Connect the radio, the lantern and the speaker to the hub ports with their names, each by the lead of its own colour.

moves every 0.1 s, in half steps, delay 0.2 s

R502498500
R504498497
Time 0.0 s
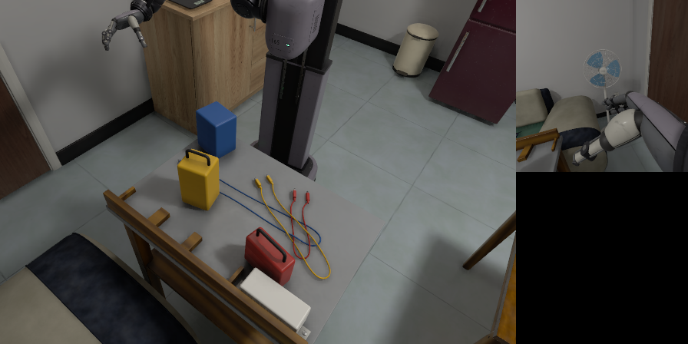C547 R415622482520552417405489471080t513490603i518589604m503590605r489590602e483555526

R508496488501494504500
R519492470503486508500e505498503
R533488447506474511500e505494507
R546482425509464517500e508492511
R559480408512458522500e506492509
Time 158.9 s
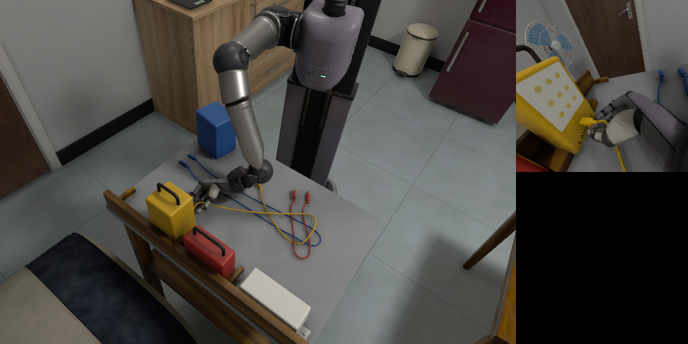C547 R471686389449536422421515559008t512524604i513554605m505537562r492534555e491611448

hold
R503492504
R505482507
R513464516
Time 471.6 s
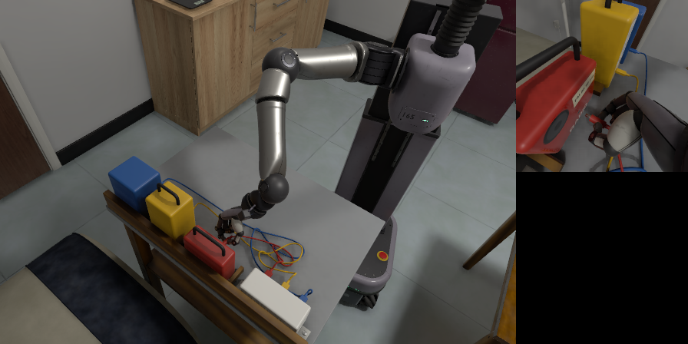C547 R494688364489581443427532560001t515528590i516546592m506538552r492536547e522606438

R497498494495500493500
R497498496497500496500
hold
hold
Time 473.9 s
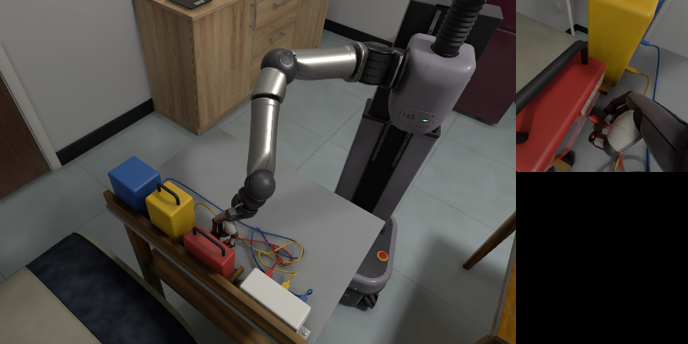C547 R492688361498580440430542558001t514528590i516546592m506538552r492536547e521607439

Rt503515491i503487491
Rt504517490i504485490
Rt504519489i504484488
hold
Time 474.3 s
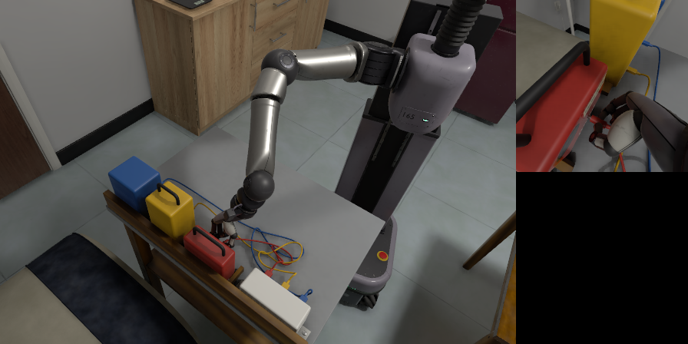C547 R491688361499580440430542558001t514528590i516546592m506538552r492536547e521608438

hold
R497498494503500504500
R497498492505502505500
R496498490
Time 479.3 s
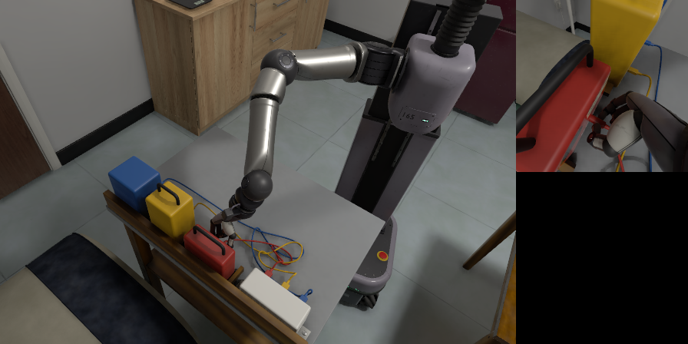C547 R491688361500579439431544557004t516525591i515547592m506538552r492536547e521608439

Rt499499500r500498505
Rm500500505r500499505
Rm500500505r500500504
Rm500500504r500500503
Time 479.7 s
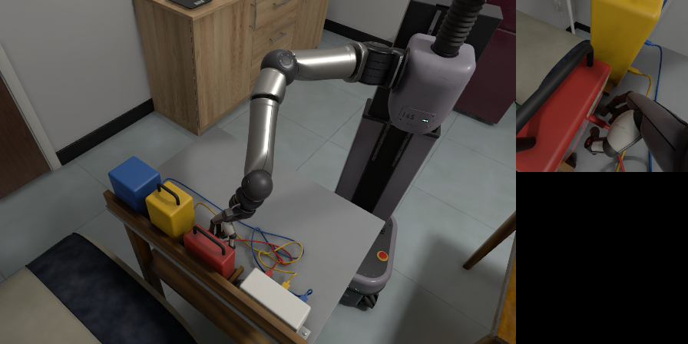C547 R491688361500579439431544557014t515520591i514557592m506537556r492534551e521608439

Rm500500503
hold
hold
hold
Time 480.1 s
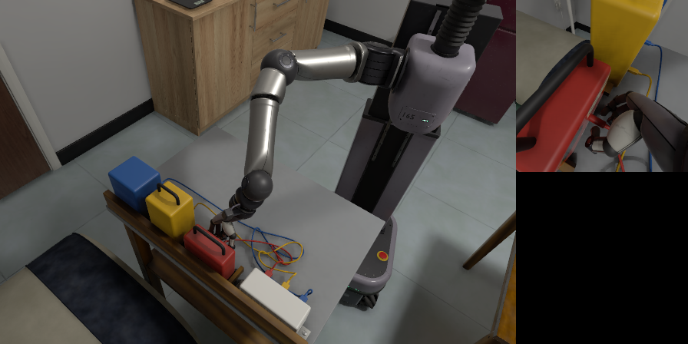C547 R491688361500579439431544557013t515521591i514557592m506537562r492534555e521608439

hold
R503494504
R504486510
R503478516
R502468522
R505458530
R508448537
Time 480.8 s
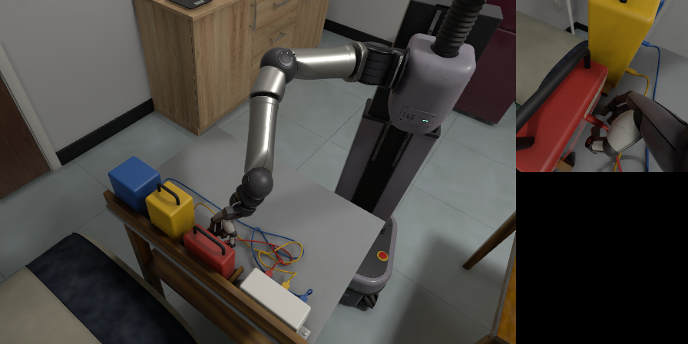C547 R491686362500579439431544557013t515521591i514557592m506537562r492534555e521607440

R514440544
R523430551498500502500
R534426557498500511500e488494583
R551426560495502519500
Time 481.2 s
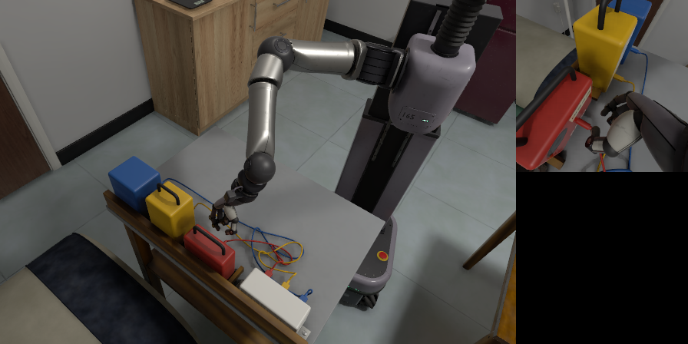C547 R492679367500579439431544557013t515521591i514557592m506537562r492534555e519603448

R566430564495504529500
R578434564492506538500
R584438564491506542500
R587440566489506544500
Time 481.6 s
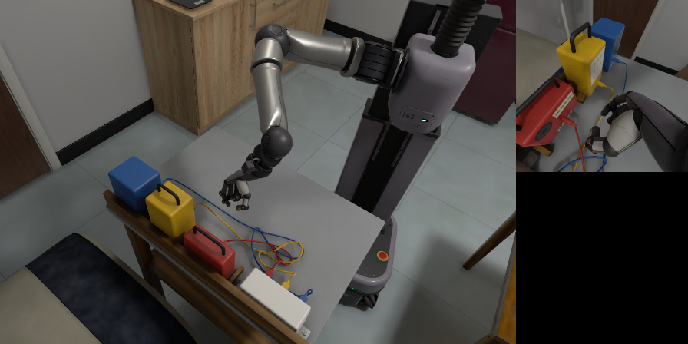C547 R499667378492578438427538557013t515521591i514557592m506537562r492534555e517603463

R582444563489506542500
R572450554492506538500
R556464539495504529500
R532478521
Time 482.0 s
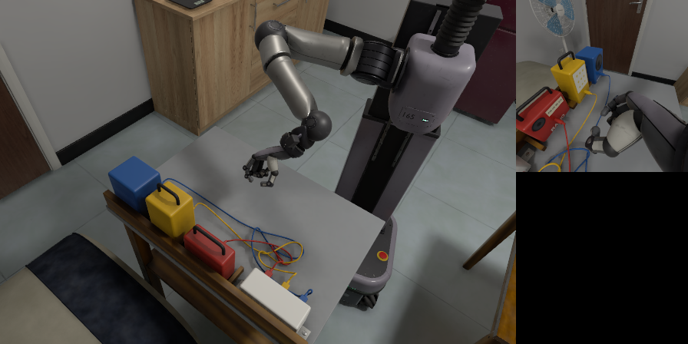C547 R512656389472570434421523558013t515521591i514557592m506537562r492534555e517605470

hold
hold
hold
hold
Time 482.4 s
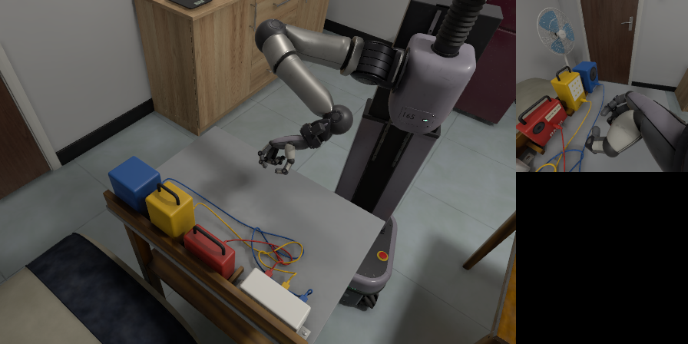C547 R519651394462564433420514558013t515521591i514557592m506537562r492534555e517604470

hold
hold
R502500498
hold
R502500498
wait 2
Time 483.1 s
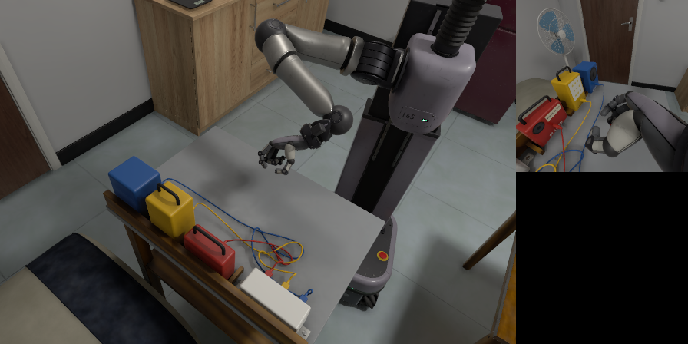C547 R519651393462564433420514559013t515521591i514557592m506537562r492534555e517603469

hold
hold
hold
hold
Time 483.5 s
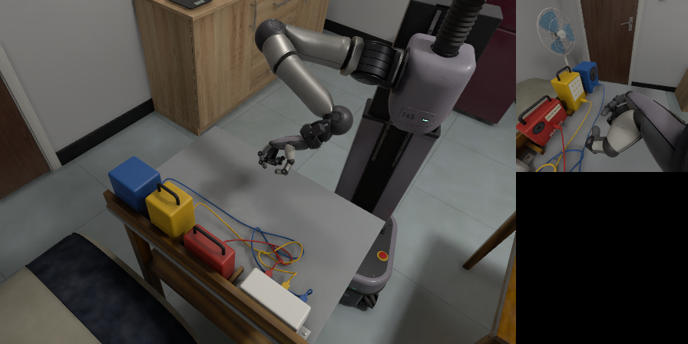C547 R518651393462564433420514559013t515521591i514557592m506537562r492534555e517603469

hold
hold
hold
hold
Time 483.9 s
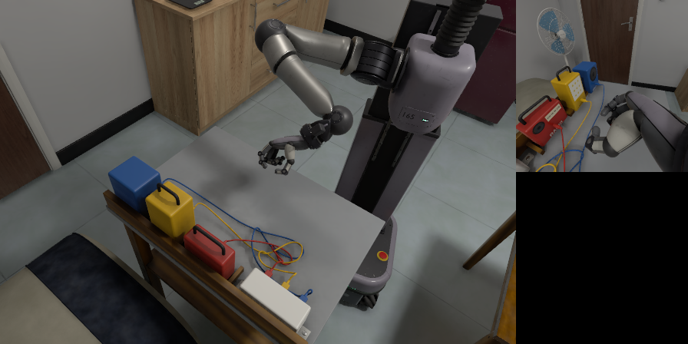C547 R518651393462564433420514559013t515521591i514557592m506537562r492534555e517603469

done
